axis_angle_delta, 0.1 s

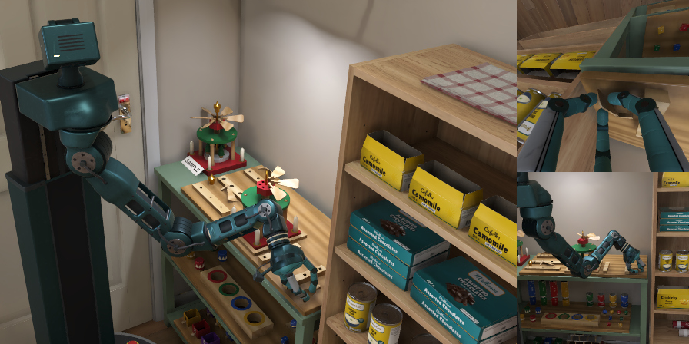R 573 325 42, 45 26 -86, -60 80 -8, 20, tips 0 -18 153, 16 9 152, -16 9 153. Base. Camera 1382 -787 1193, -58 64 -50, 73 69 4

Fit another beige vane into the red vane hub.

position: 0.0 0.0 0.0; rotation: -0.29 -0.82 0.50 0.1; gripper: 1.0; thumb: 0.0 0.5 0.0; index: -0.4 -0.3 0.0; middle: 0.5 -0.3 0.0
